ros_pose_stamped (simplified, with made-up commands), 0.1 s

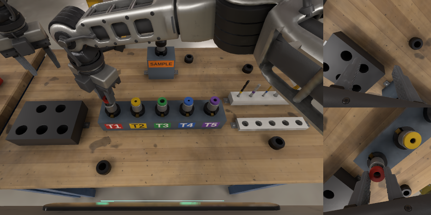R 389 162 142, 0 0 -100, -49 -87 0, 26. L 484 363 172, 0 0 -100, 50 -87 0, 58. Base. Head 0 57. Camera 110 0 518, 54 0 -84, 0 -100 0
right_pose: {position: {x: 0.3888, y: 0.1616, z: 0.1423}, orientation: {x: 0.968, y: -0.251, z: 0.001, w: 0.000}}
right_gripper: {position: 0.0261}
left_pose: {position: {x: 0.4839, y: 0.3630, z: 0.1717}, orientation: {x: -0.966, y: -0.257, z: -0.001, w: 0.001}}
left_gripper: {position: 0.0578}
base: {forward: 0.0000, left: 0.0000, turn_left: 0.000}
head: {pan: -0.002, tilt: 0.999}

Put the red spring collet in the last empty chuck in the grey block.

right_pose: {position: {x: 0.3888, y: 0.1616, z: 0.1303}, orientation: {x: 0.968, y: -0.250, z: 0.002, w: 0.000}}
right_gripper: {position: 0.0002}
base: {forward: -0.0002, left: 0.0000, turn_left: 0.000}
head: {pan: -0.001, tilt: 0.997}
